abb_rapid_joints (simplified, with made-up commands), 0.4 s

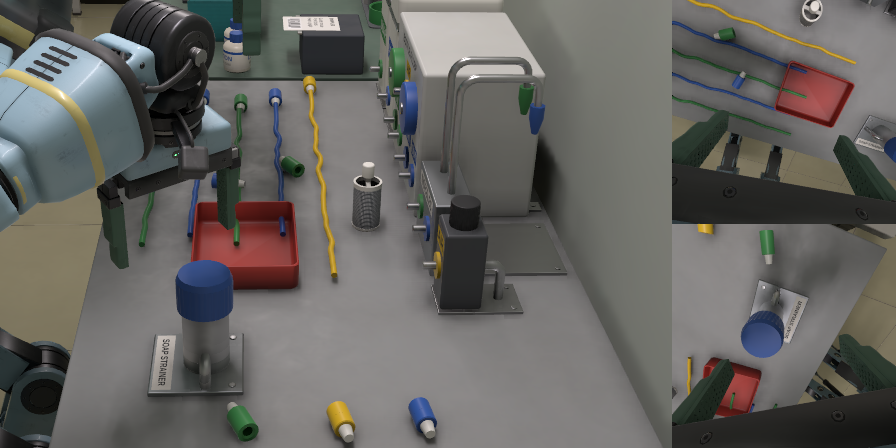R joints 94 94 -34 133 115 -102 108, 322 -386 177, 2 11 -99, -90 -44 -6, 110. L joints 151 3 -82 84 -64 101 -95, 428 -57 275, 0 0 -100, 0 -100 0, 110. Torso joints 301. Camera 296 -1369 721, 17 86 -48, 98 -17 3
T_ROB_R: MoveAbsJ [93.8,94.4,-33.7,132.7,114.5,-102.3,107.5], v10, fine, tool0;
T_ROB_R: g_MoveTo 110.0;
T_ROB_L: MoveAbsJ [150.6,2.8,-81.9,83.6,-64.0,101.4,-94.6], v10, fine, tool0;
T_ROB_L: g_MoveTo 110.0;
Set_torso [301.5];

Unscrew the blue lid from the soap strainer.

T_ROB_R: MoveAbsJ [97.9,89.1,-39.1,132.7,110.3,-104.3,127.4], v60, fine, tool0;
T_ROB_L: MoveAbsJ [150.6,2.8,-81.8,83.5,-63.9,101.5,-94.6], v10, fine, tool0;
Set_torso [300.5];
